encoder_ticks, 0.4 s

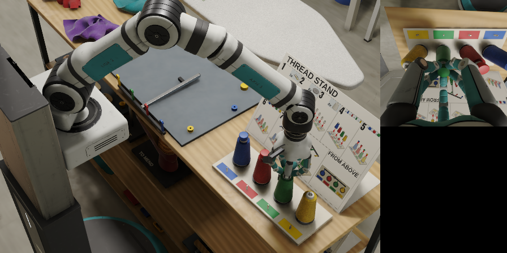R joints 47 40 87 0 52 -86, 471 -443 993, 0 0 -100, 78 62 0, 22, tips 0 -20 146, 19 -7 146, 11 15 147, -11 15 146, -18 -6 146. Torso joints 751. Base. Camera -344 -1069 2259, 41 54 -74, 80 -60 0
2585,2508,3040,2050,2643,1072,22,0,-20,146,19,-7,146,11,15,147,-11,15,146,-18,-6,146,751,0,0,2048

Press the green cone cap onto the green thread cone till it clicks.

2585,2516,3041,2050,2634,1071,7,0,-8,140,2,-1,136,2,-1,136,-2,1,136,-1,-1,137,751,0,0,2048
